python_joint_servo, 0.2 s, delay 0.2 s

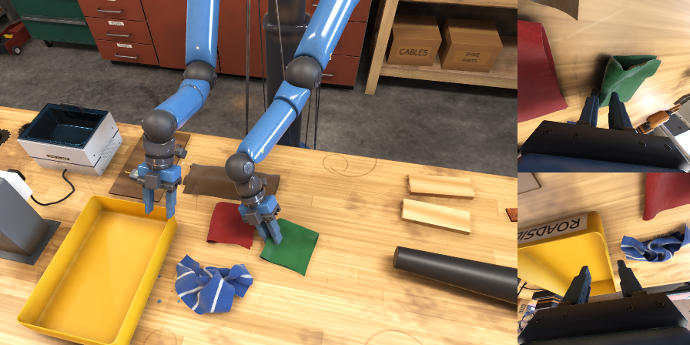R joints 0 32 82 -3 -84 5, 720 -231 1016, 50 -6 -87, 10 100 -1, 48. L joints -25 46 36 -34 -73 22, 704 56 908, 38 41 -83, 8 88 47, 22. Torso joints 739. Camera 1181 131 1799, -61 -13 -78, -16 99 -4
right.servo_j([0.006, 0.560, 1.429, -0.054, -1.469, 0.082])
right.gripper.move(0.048)
left.servo_j([-0.436, 0.798, 0.626, -0.593, -1.276, 0.391])
left.gripper.move(0.022)
torso.move(0.739)

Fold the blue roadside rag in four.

left.servo_j([-0.422, 0.757, 0.754, -0.404, -1.281, 0.350])
